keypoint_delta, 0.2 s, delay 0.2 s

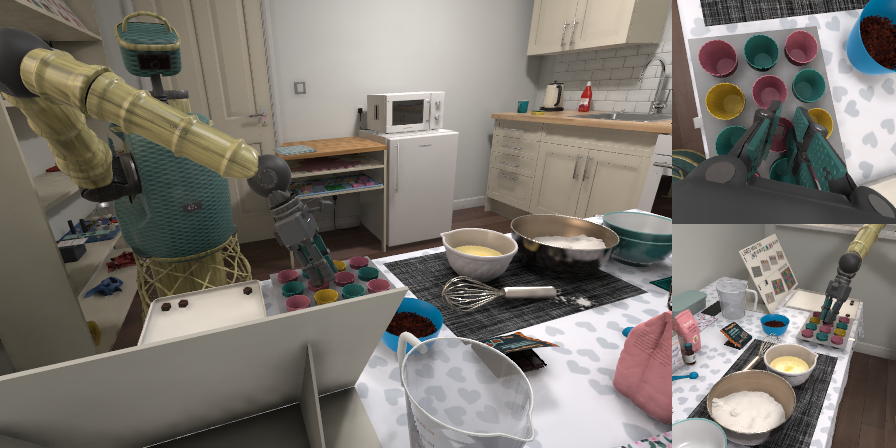R -45 365 650, 41 91 -7, -16 0 -99, 19. Base. Camera 424, -2 37 93, 100 5 0

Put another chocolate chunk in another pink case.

R493490499501500506500500497
